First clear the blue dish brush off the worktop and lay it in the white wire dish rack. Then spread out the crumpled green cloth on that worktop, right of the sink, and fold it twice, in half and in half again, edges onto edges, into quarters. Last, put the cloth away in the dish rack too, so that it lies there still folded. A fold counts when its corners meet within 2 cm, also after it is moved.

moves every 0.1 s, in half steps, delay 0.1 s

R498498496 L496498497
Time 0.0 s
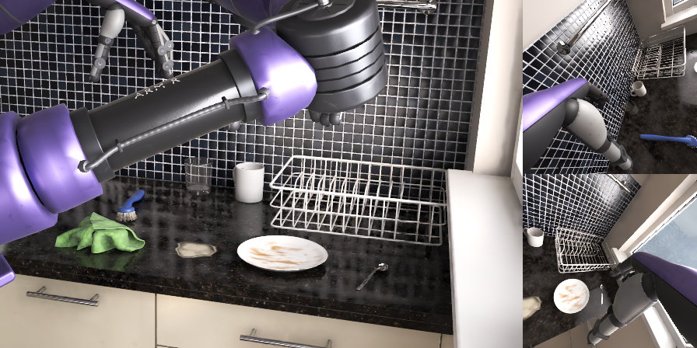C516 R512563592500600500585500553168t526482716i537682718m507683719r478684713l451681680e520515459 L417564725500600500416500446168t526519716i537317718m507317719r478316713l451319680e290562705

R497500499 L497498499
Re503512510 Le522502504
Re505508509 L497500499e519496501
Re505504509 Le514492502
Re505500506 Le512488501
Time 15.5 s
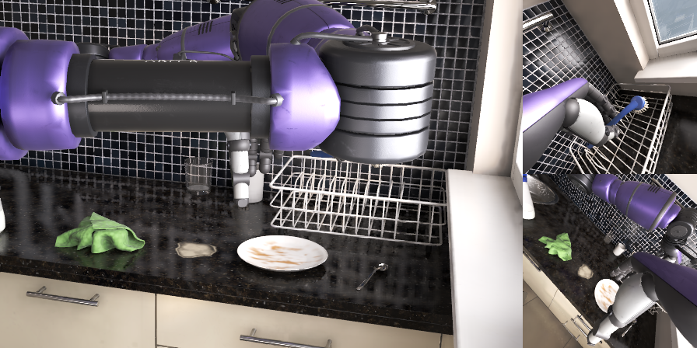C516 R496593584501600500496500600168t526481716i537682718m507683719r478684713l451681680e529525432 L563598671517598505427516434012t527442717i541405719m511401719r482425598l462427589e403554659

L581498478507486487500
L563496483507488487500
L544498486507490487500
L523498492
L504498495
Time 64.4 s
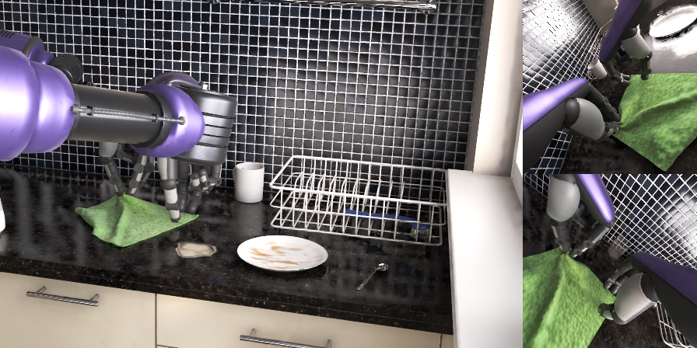C516 R455643682500600500528500596044t526547717i542617719m511617719r483570615l463568605e474555530 L416638709500600500405500470000t527434718i542410720m511408719r482425598l461426589e262535695

hold
Rm500500501
hold
Rt501504500i500496500m500497500
Rt500504500i500495500m500495500
Rt500504500i500495500m500495500
Rt500504500i500495500m500495500
Rt500504500i500495500m500495500
Rt500504500i500495500m500495500
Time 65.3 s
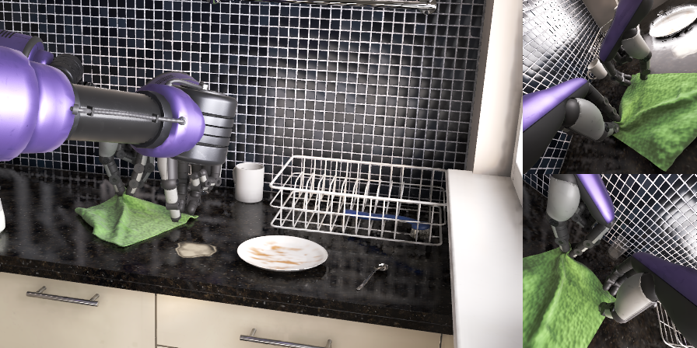C516 R455643682500600500529500596034t526551718i542611720m511611719r483570615l463568605e474555530 L416638709500600500405500470000t527434718i542410720m511408719r482425598l461426589e262535695

Rt500504500i500495500m500495500
Rt500504500i500495500m500495500
Rt500505500i500495500m500495500
Rt500505500i500495500m500495500
Rt500505500i500495500m500495500
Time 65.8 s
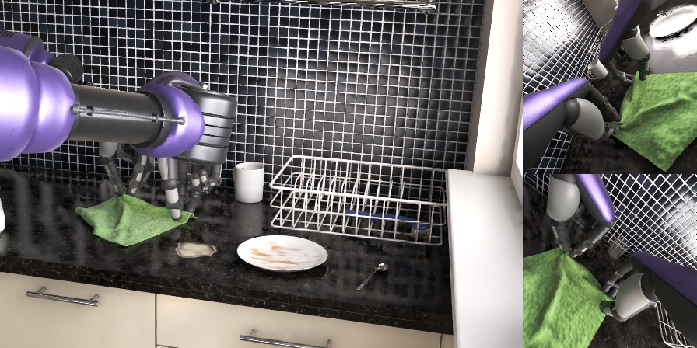C516 R455643682500600500529500596020t526556718i542603720m511603719r483570615l463568605e474555530 L416638709500600500405500470000t527434718i542410720m511408719r482425598l461426589e262535695

Rt500505500i500495500m500495500
Rt500505500i500495500m500495500
Rt500505500i500495500m500495500
Rt500506500i500494500m500495500
Rt500506500i500494500m500495500
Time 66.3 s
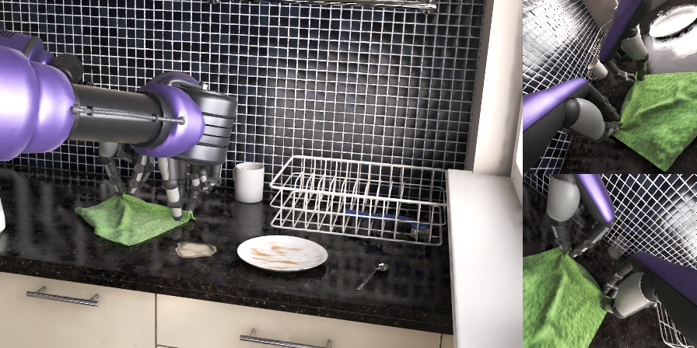C516 R455643682500600500529500596007t526562718i542595720m511595719r483570615l463568605e474554530 L416638709500600500405500470000t527434718i542410720m511408719r482425598l461426589e262535695

Rt500502500i500494500m500494500
Ri500495499m500494499
Rt500509498i499497499m500496498l500500499
R496506497t501518495i498494497m499494496r500501496l500501496
Rt502526492i497490496m499491495r500500495l501501495
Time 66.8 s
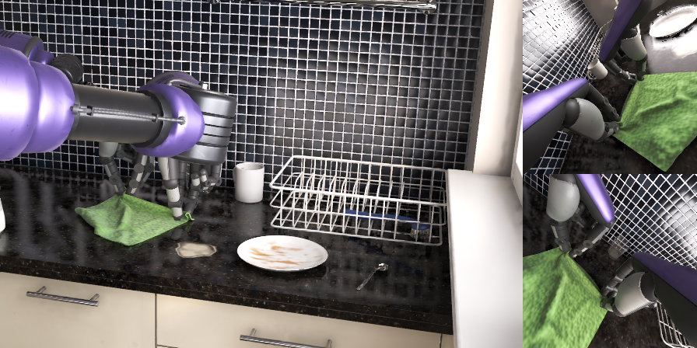C516 R455642682500600499528500596000t527564719i542590720m511591720r483570615l463568604e474554530 L416638709500600500405500470000t527434718i542410720m511408719r482425598l461426589e262535695

Rt502527491i497488495m499489494r500500495
Rr500500495l501501496
Rr500501495l501501496
Rr500501495l501501496
Rr500501495l501501496
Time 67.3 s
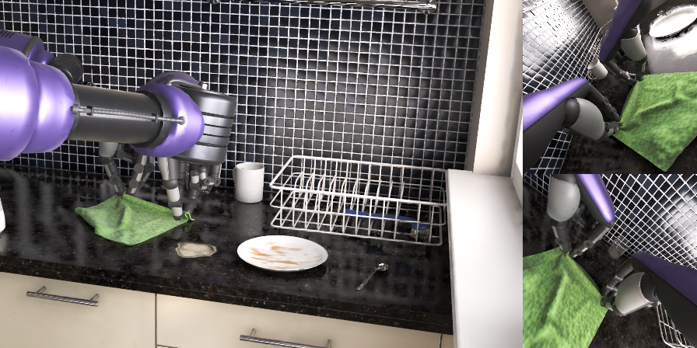C516 R455643682500600500529500596000t527566718i542590719m511591719r483571607l463570597e474554530 L416638709500600500405500470000t527434718i542410720m511408719r482425598l461426589e262535695

Rr500501495l500501496
Rr499501495l500501496
Rr499501496l500501496
Rr499502497l500501497
Rl500501498
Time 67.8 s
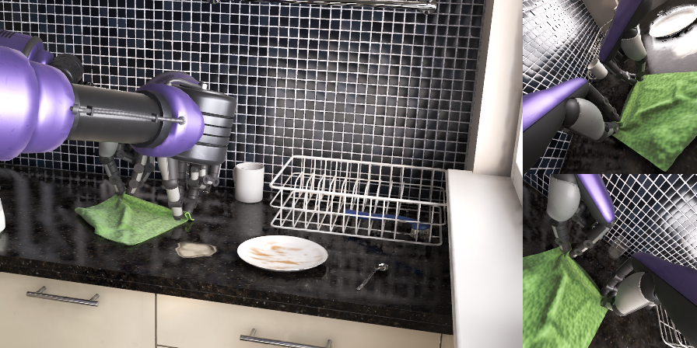C516 R455643682500600500529500596000t527566718i542590719m511591719r483572600l462572590e474554530 L416638709500600500405500470000t527434718i542410720m511408719r482425598l461426589e262535695

Rr500503499
Rr500503499
hold
Rr499501499
R499502498 L497496499
R499486498 L497480499
R496466497 L499460498
R495446494 L498444496
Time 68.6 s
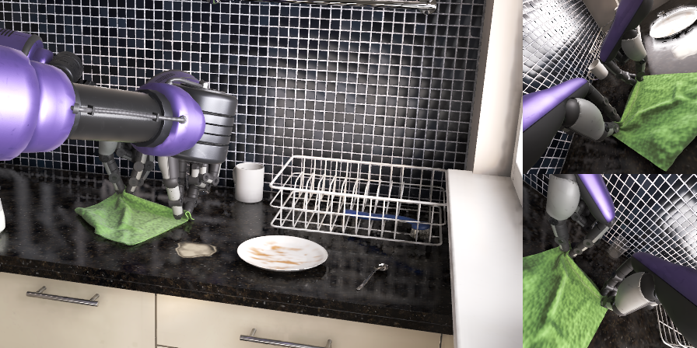C516 R455640682501600500529500596000t527566718i542590720m511591719r482575598l461573589e475553530 L416634709500600500405500470000t527434718i542410720m511408719r482425598l461426589e261534695

R493438490 L495440491
R490436485 L491444487
R484436479 L489444483
R479428468e514478493 L486436478
R474418459e519476488 L482426469
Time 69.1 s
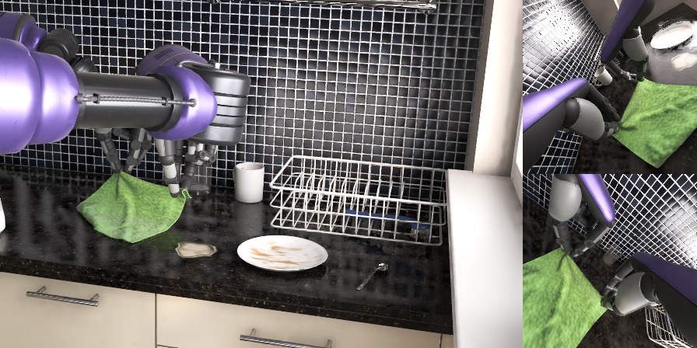C516 R452623678501600501529498596000t527566718i542590720m511591719r482575598l461573589e481544527 L414618706501600501405501470000t527434718i542410720m511408719r482425598l461426589e256531693

R471412454 L481422463
R469412453 L479422464
R469412453e514442493 L480424465
R469412453e511426494 L480424465
R468414451e511436490 L478426462
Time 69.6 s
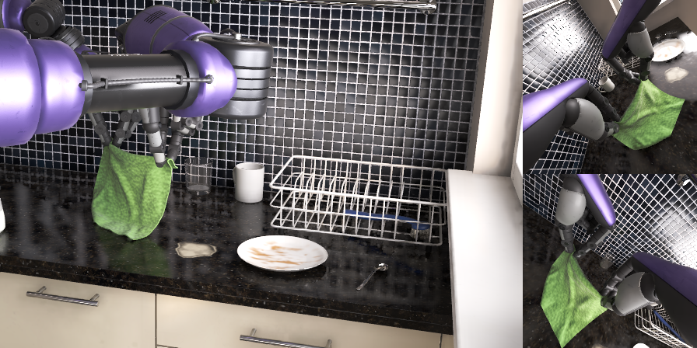C516 R445600665501600503529497596000t527566718i542590720m511591719r482575598l461573589e490529521 L409598697501600502405502470000t527434718i542410720m511408719r482425598l461426589e250528690

R463416447492500502500 L476426458
R462424441490508503500 L474432455497500506500
R458430436487516505500 L472436451496500509500
R454438434485520506500 L473442449495502512500
R453446432484522504500 L471448445494502514500
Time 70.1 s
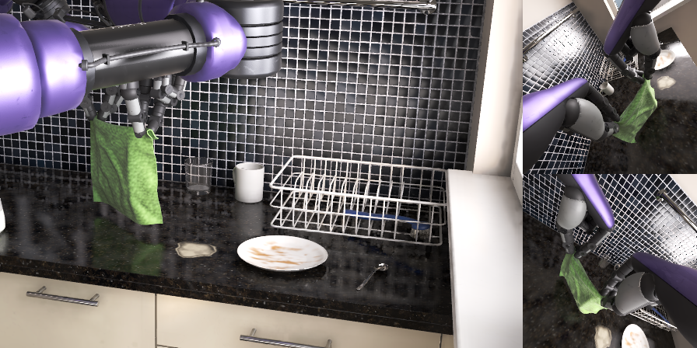C516 R434580649498600499539502592000t526566718i542590719m511591719r482575598l461573589e492514518 L402580684498600500405498469000t527434718i542410720m511408719r482425598l461426589e249526689

R456454433484520504500e482438505 L472454447494502514500
R460458440484518504500e478414500 L475460452494502514500
R469466453486514503500e477420499 L480470465
R476476467488510502500e481454503 L485478476496500509500
R487488484 L493490486
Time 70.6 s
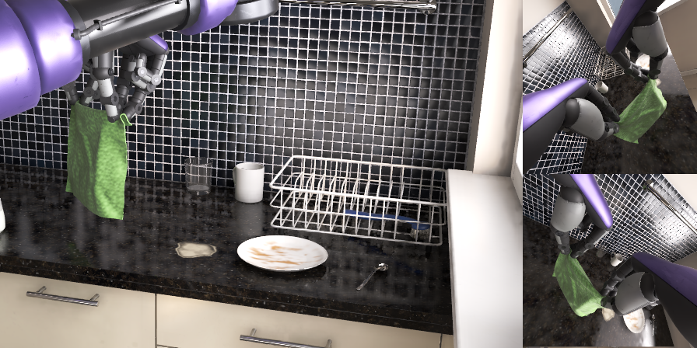C516 R425571635494600492553510584000t526566718i542590719m511591719r482575598l461573589e488495516 L395571673490599498405490469000t527434718i542410720m511408719r482425598l461426589e253525691

R495494496
L499500498
hold
hold
hold
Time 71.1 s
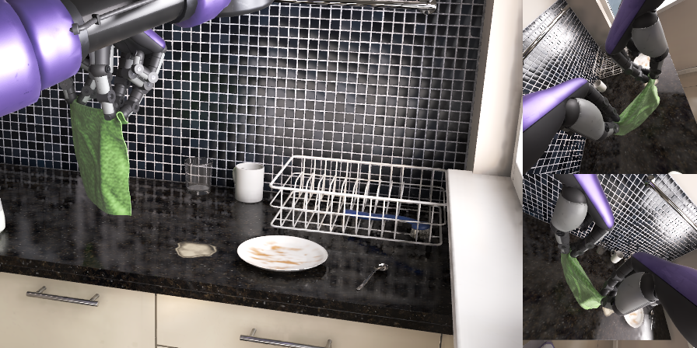C516 R425571634494599489553512584000t526566718i542590719m511591719r482575598l461573589e487494517 L395571673488599496405488470000t527434718i542410720m511408719r482425598l461426589e254525692

hold
hold
hold
hold
hold
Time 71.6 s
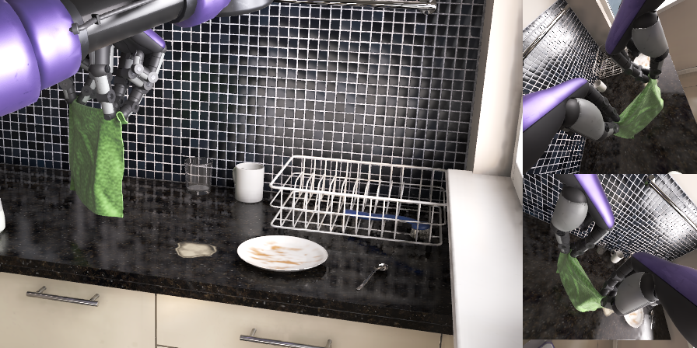C516 R425571634494599489553512584000t526566718i542590719m511591719r482575598l461573589e487494517 L395571673488599496405488470000t527434718i542410720m511408719r482425598l461426589e254525692

hold
hold
hold
hold
hold
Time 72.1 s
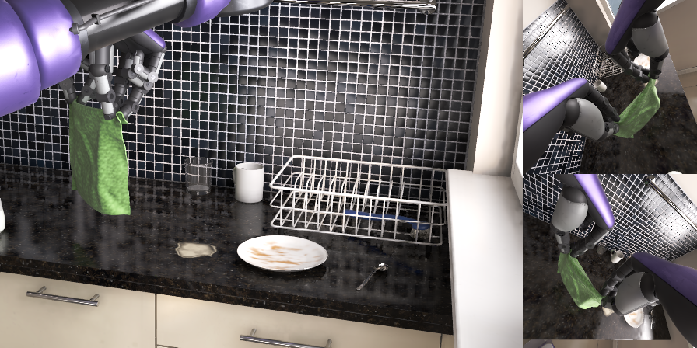C516 R425571634494599489553512584000t526566718i542590719m511591719r482575598l461573589e487494517 L395571673488599496405488470000t527434718i542410720m511408719r482425598l461426589e254525692

hold
hold
hold
hold
hold
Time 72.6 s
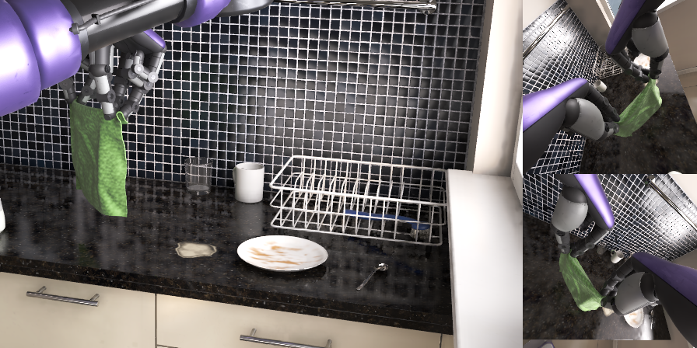C516 R425571634494599489553512584000t526566718i542590719m511591719r482575598l461573589e487494517 L395571673488599496405488470000t527434718i542410720m511408719r482425598l461426589e254525692

hold
hold
hold
hold
hold
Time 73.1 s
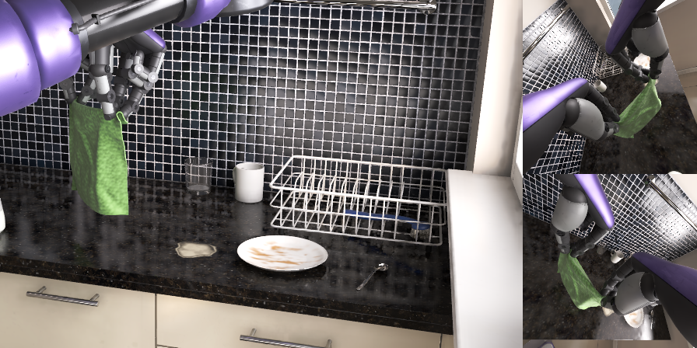C516 R425571634494599489553512584000t526566718i542590719m511591719r482575598l461573589e487494517 L395571673488599496405488470000t527434718i542410720m511408719r482425598l461426589e254525692

hold
hold
hold
hold
hold
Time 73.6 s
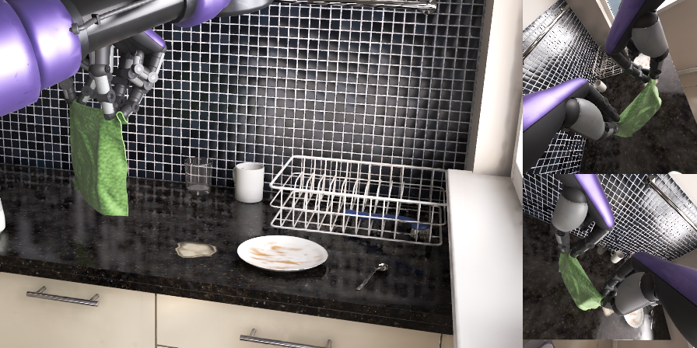C516 R425571634494599489553512584000t526566718i542590719m511591719r482575598l461573589e487494517 L395571673488599496405488470000t527434718i542410720m511408719r482425598l461426589e254525692

hold
hold
hold
hold
hold
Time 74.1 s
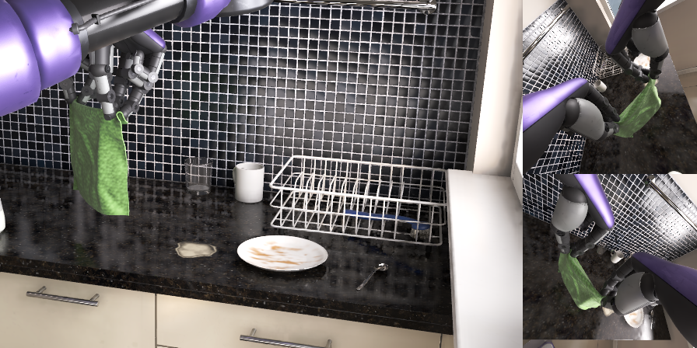C516 R425571634494599489553512584000t526566718i542590719m511591719r482575598l461573589e487494517 L395571673488599496405488470000t527434718i542410720m511408719r482425598l461426589e254525692

hold
hold
hold
hold
hold
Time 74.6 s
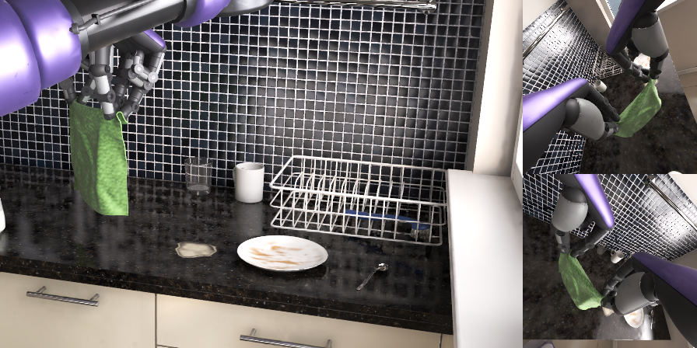C516 R425571634494599489553512584000t526566718i542590719m511591719r482575598l461573589e487494517 L395571673488599496405488470000t527434718i542410720m511408719r482425598l461426589e254525692

hold
hold
hold
hold
hold
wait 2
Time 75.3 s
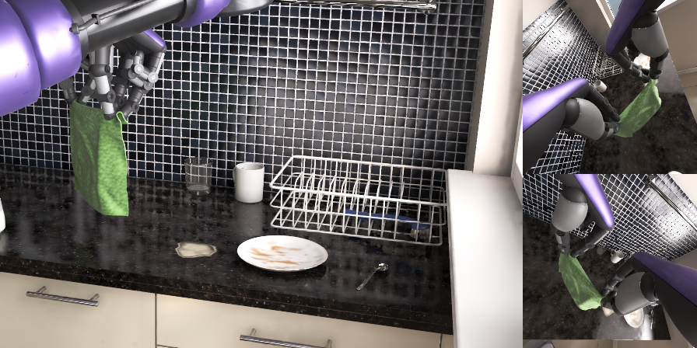C516 R425571634494599489553512584000t526566718i542590719m511591719r482575598l461573589e487494517 L395571673488599496405488470000t527434718i542410720m511408719r482425598l461426589e254525692

hold
hold
hold
hold
hold
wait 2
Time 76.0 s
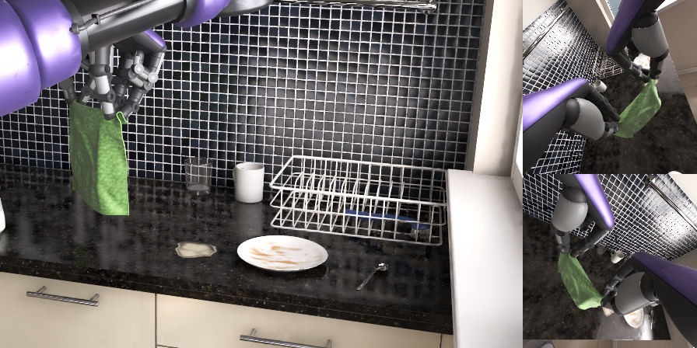C516 R425571634494599489553512584000t526566718i542590719m511591719r482575598l461573589e487494517 L395571673488599496405488470000t527434718i542410720m511408719r482425598l461426589e254525692

hold
hold
hold
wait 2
R499520498 L500520500
R504544503 L505542504
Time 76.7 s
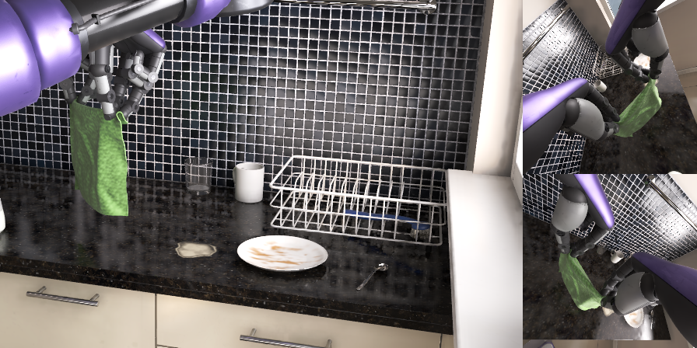C516 R425571634494599490553512584000t526566718i542590719m511591719r482575598l461573589e487495517 L395571673489599497405488470000t527434718i542410720m511408719r482425598l461426589e254525692

R519564515502500499500 L519562515501500497500
R536568526 L534568527
R550564535504500498500 L548566536502500495500
R560558541507502496500e512536498 L556560543503500492500e548510522
R561560543509502495500e517558498 L557560545503500489500
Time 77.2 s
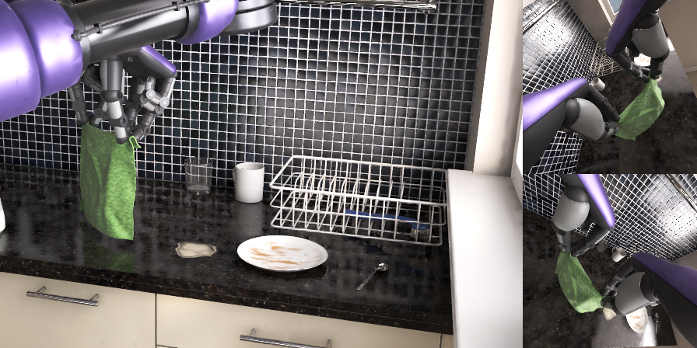C516 R434588641495599490553511584000t526566718i542590719m511591719r482575598l461573589e488503519 L404588680489599497405489470000t527434718i542410720m511408719r482425598l461426589e259528694

R555562541510500497500e518568500 L553562545505500488500
R554568539510500497500e515564499 L551566541
R557566540509502495500e513582502 L553566540505498488500
R553568536509502495500e513620500 L550568539505498488500
R550566535511502494500e510624497 L547566539505500488500
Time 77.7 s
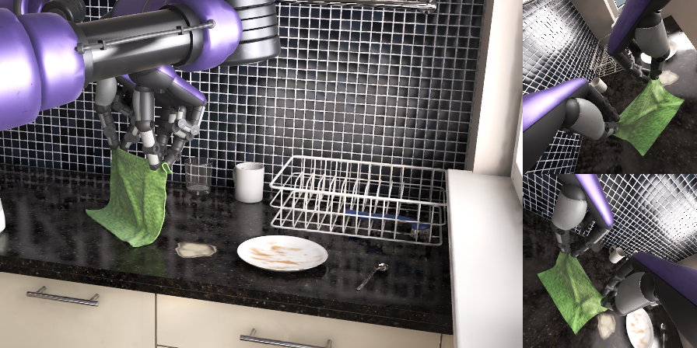C516 R449606653498600494554507584000t526566718i542590719m511591719r482575598l461573589e491522520 L420606692494600498405493470000t527434718i542410720m511408719r482425598l461426589e268531698

R548568531511500494500e506594495 L545564535505500488500
R546568532511500494500e502566495 L543564534507498487500
R546564532511502494500e496574497 L543566534507498487500
R544562533511502494500e490592498 L541564535505498488500
R543562530511502494500e488580499 L540560533505500488500
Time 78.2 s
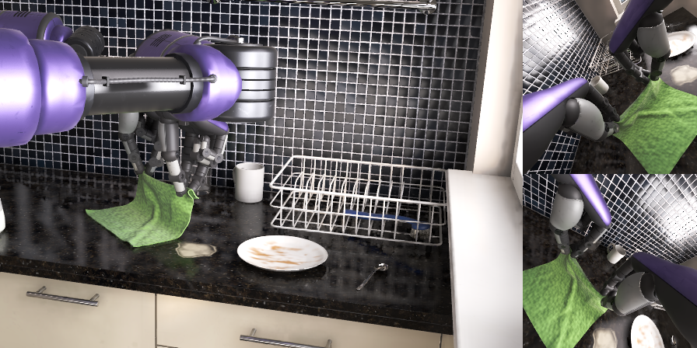C516 R463623663501600499554500584000t526566718i542590719m511591719r482575598l461573589e490542520 L433624702500600500405500470000t527434718i542410720m511408719r482425598l461426589e277537700

R542556528511500494500 L539552531505500488500
R538544525511500494500 L534544527506498490500
R534536523511502494500 L531538524504498491500
R530530518509502495500 L527530522504498491500
R524524515 L521526518
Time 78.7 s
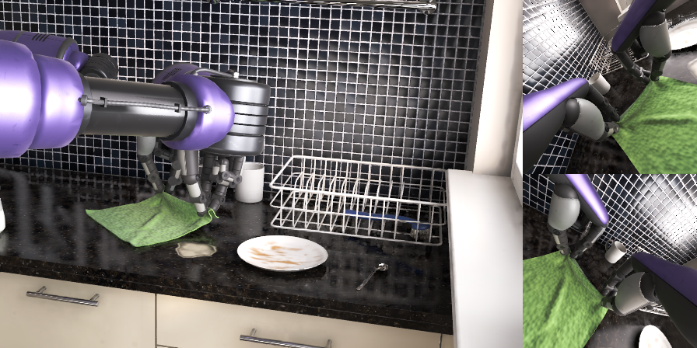C516 R473637671504600504554495584000t526566718i542590719m511591719r482575598l461573589e487550521 L444637710506600501405506470000t527434718i542410720m511408719r482425598l461426589e285542702

R511510508505500497500 L512512510
L503502501503500496500
R496496497
hold
hold
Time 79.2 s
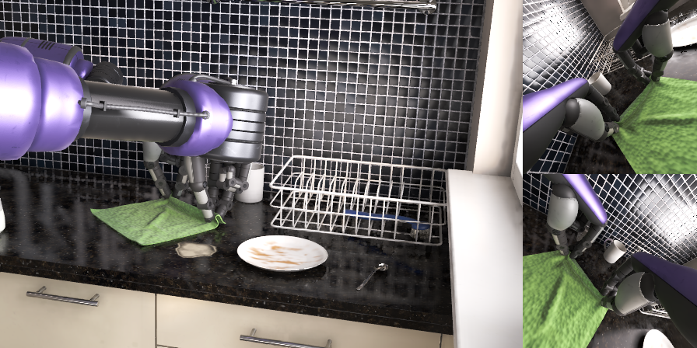C516 R476640673505600507553492584000t526566718i542590719m511591719r482575598l461573589e487551521 L446639712508600502405508470000t527434718i542410720m511408719r482425598l461426589e286543702

R499500498
R499498498
R499498498502500499500 L499498498
hold
L499500498
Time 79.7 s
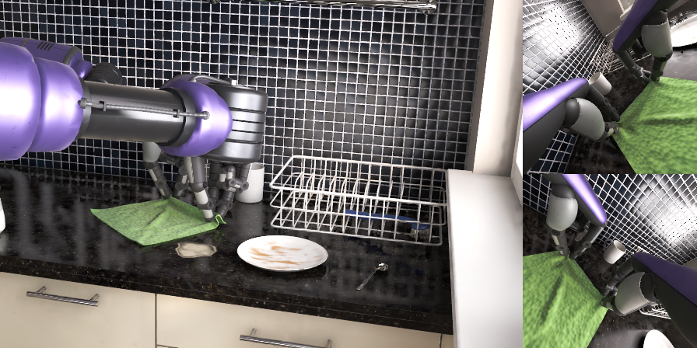C516 R476640673505600507553491584000t526566718i542590719m511591719r482575598l461573589e487551520 L446640712508600503405509470000t527434718i542410720m511408719r482425598l461426589e286543702

hold
hold
Rt502521493i497492497m499493496r500500501l501500501 Lt501479493i497510496m499507496r500500501l501501501
Rt501505497i499507500m500506498r500496505l501499503 Lt500495497i499495499m500494499r500500505l502503504
Rt500486499i500521502m500521500r500499509l501498508 Lt500513499i500482500m500484499r500503509l501502508
Rt500479500i500520500m500522500r500497510l501497508 Lt499521500i500478500m500483499r500504514l501503508
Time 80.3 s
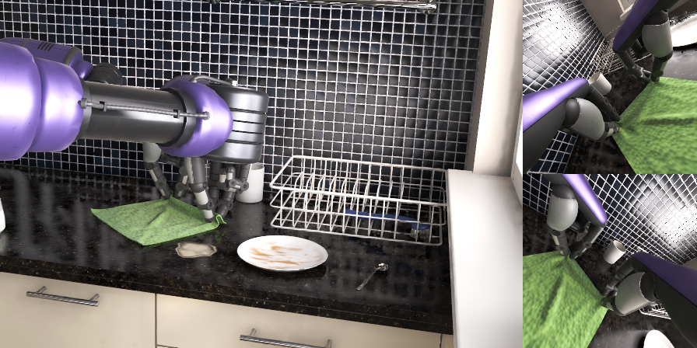C516 R476640673505600507554491584001t526568717i541594720m511595718r482573601l462572591e487551520 L446640712508600503405508470001t527433717i542407720m511404718r482425601l462429592e286543702

Rt500477501i499517500m500521501 Lt500523501i499481500m500480501
Rt500489501i500510499m500509501r500500503l500499503 Lt500511501i499487500m500488502r500502508l500500503
Rt500498500m500503500r500500504l500500503 Lt500502500i500494499m500494501l501500503
Rm500499500l501500503 Ll501500503
Rr500500504l501500503 Ll501500503
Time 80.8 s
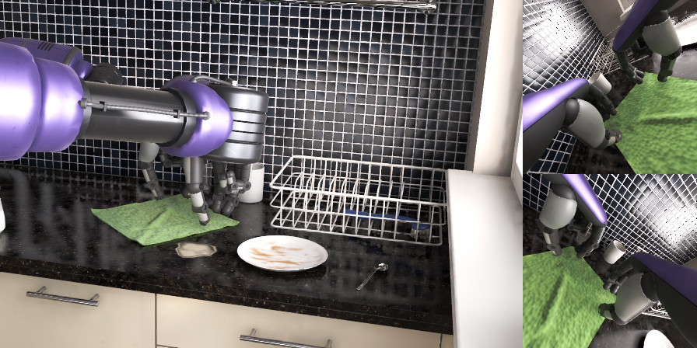C516 R476640673505600507554491584045t526546718i542617720m511618719r482572611l462570600e487551520 L446640712508600503405508470045t526454718i541383719m511383719r482430615l462430600e286543702

Rr500499503l501500503 Ll501500503
Rl501499502 Ll501501502
Rr500499502l501499502
Ll501501501
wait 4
R496496497
L496496497
hold
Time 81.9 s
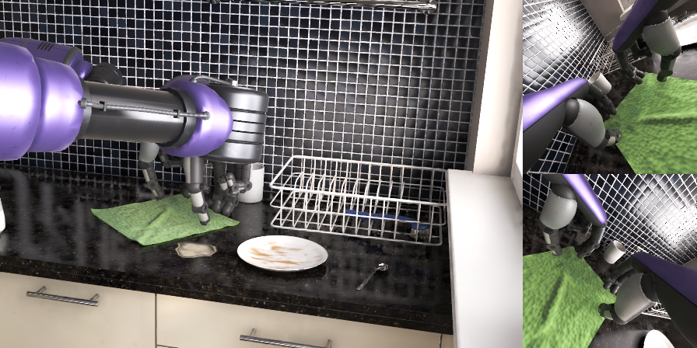C516 R476640673505600507554491584044t526547717i542617720m511617719r483570616l463569604e487551520 L446640712508600503405508470044t526454717i542383719m511383719r482430616l463432604e286543702

R498498496
hold
R498494496t500496500i500504500m500504500 L499496498t500505500i500495500m500495500
R496478497t500491500i500509500m500509500 L499480498t500509500i500491500m500491500
R494458497 L495458496
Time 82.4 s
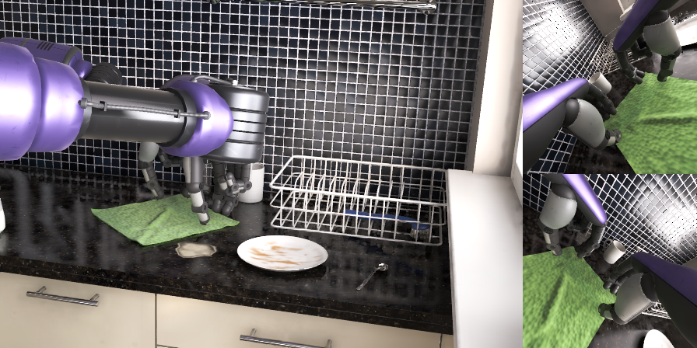C516 R476639673505600507554491584048t526545718i542619720m511619719r483570616l463569604e488550520 L446639712508600503405508470049t526456717i542380719m511380719r482430616l463432604e285543702

R485440490498500501500 L485438488e511484503
R470432477496500502500 L472432476501500502500
R450448461493502504500e500486504 L451448462498498505500
R433468449491504505500e499496503 L435470448496496509500
R427486448489504506500e496502505 L430486448497496511500
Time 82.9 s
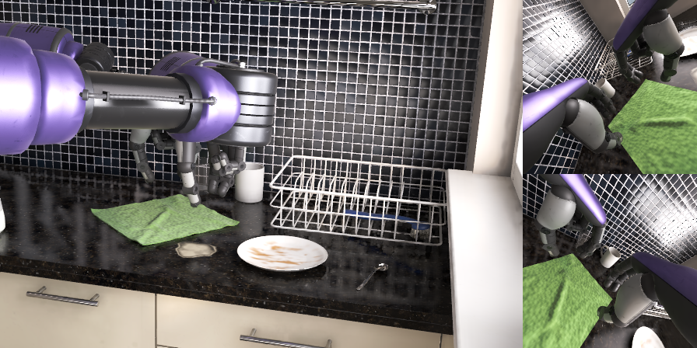C516 R469625667504600506555493583062t526538717i542626720m511626719r483570616l463569604e491544518 L438625706507600503405507469062t526462717i542374719m511374719r482430616l463432604e276537700

R436490455488502504500 L437490454495498512500
R452492464488500504500 L454492463
R469496476491500505500 L467494476495500507500
R485498488493500504500 L483500489
hold
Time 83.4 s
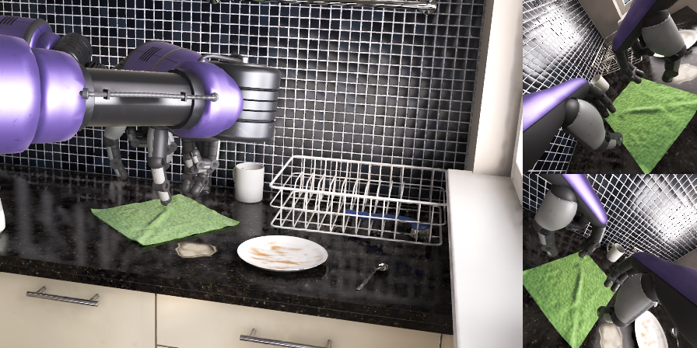C516 R456623657501600502557498582062t526538717i542626720m511626719r483570616l463569604e492542518 L425623697502600501406502466062t526462717i542374719m511374719r482430616l463432604e268535698

R496498497
hold
hold
L496496497
R501508502 L500508500
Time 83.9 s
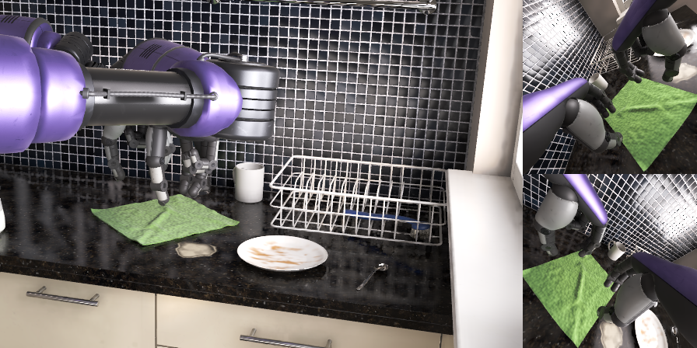C516 R455623657500600500557500582062t526538717i542626720m511626719r483570616l463569604e491542519 L425623696500600500406500467062t526462717i542374719m511374719r482430616l463432604e269535698

R507526505 L506524503501498502500
R513544507500502500500 L512542505501494502500
R516552510 L517552507500494500500
R514548509503502501500 L513548504500496500500
R509538504 L508536503502496499500
